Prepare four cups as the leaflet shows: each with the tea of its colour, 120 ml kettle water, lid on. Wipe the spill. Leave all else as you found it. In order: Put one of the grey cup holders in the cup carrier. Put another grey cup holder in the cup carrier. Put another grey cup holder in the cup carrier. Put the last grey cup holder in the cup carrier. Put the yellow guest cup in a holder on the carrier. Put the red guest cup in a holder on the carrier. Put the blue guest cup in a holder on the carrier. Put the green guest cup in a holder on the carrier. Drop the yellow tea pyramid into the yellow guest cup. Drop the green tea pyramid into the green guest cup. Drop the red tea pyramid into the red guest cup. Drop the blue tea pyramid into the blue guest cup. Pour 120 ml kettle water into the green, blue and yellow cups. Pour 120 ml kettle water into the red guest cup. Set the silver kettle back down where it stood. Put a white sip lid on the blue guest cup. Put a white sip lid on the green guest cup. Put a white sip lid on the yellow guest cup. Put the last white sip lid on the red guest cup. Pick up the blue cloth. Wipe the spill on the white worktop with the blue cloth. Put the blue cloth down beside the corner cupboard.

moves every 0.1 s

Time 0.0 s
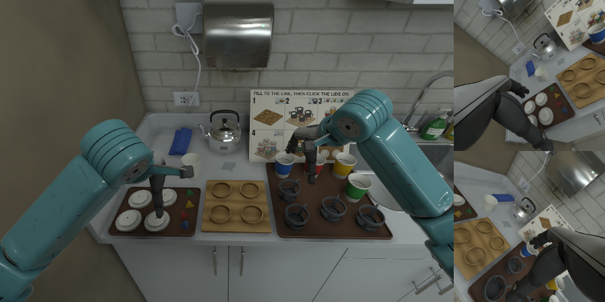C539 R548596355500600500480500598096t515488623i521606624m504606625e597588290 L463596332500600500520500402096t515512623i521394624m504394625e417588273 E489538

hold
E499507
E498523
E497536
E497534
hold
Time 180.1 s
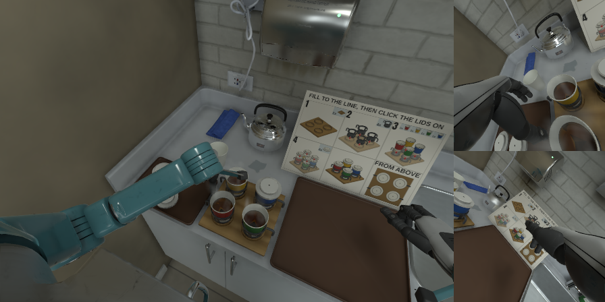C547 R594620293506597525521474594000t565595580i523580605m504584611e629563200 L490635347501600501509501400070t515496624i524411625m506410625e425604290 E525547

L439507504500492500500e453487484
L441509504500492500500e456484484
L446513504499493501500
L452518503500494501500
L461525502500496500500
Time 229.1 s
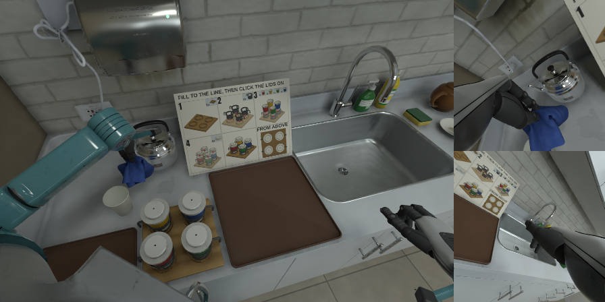C547 R594620293506597525521474594000t565595580i523580605m504584611e629563200 L426625359499600502560503420000t514464624i524451625m502451624e396589282 E525547

L456497511502500502500e482485488
L456498511502500502500e484486488
L457498511503500502500e486488489
L463498509
L473498506502499501500
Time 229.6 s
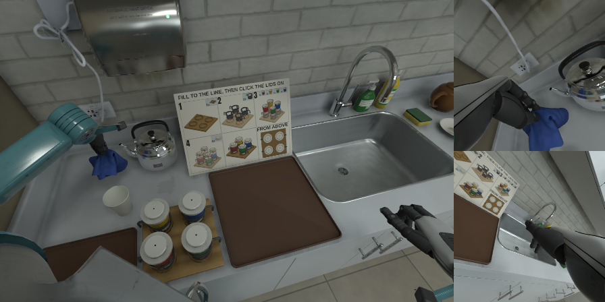C547 R594620293506597525521474594000t565595580i523580605m504584611e629563200 L404624365496600506560507420000t514464624i524451625m502451624e388582276 E525547

L485498504
L495500501500500501500
hold
L500500500
hold
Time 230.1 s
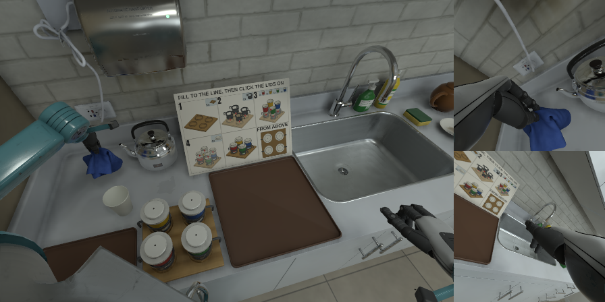C547 R594620293506597525521474594000t565595580i523580605m504584611e629563200 L400623366495600506560508420000t514464624i524451625m502451624e387582275 E525547

L500500500
hold
hold
hold
hold
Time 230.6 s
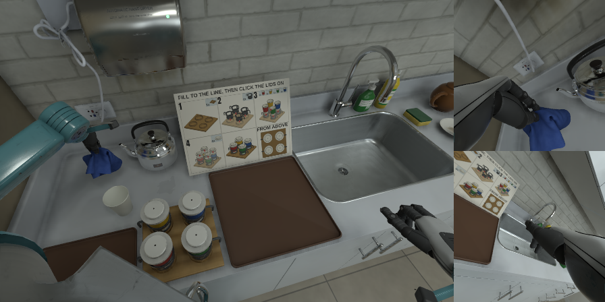C547 R594620293506597525521474594000t565595580i523580605m504584611e629563200 L400623366495600507560508420000t514464624i524451625m502451624e387582275 E525547

hold
hold
hold
hold
hold
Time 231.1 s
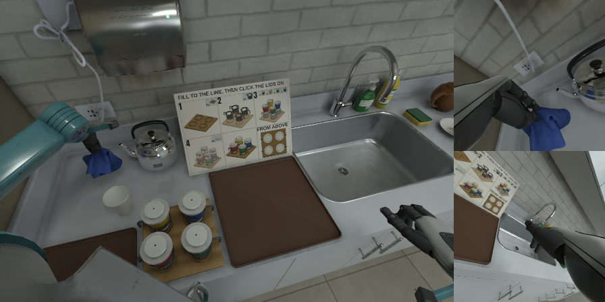C547 R594620293506597525521474594000t565595580i523580605m504584611e629563200 L400623366495600507560508420000t514464624i524451625m502451624e387582275 E525547

hold
hold
hold
hold
hold
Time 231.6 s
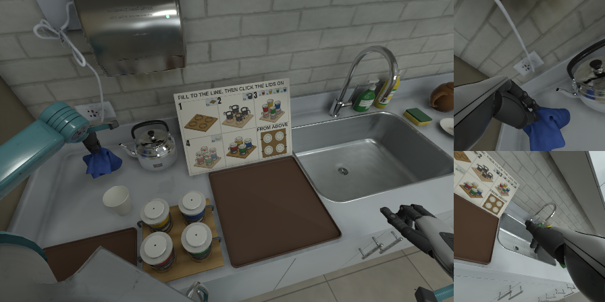C547 R594620293506597525521474594000t565595580i523580605m504584611e629563200 L400623366495600507560508420000t514464624i524451625m502451624e387582275 E525547

L493502510501500501500
L484505521503500502500
L477507531504500502500
L473509535504500502500
L473513535504500502500
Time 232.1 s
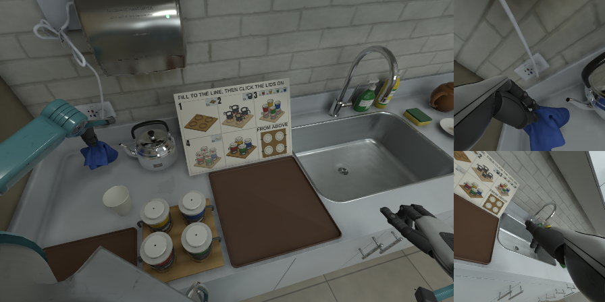C547 R594620293506597525521474594000t565595580i523580605m504584611e629563200 L391626377492599511560513421000t514464624i524451625m502451625e389581282 E525547

L475518530503500503500
L479526520
L484532512
L487536506
L488537504
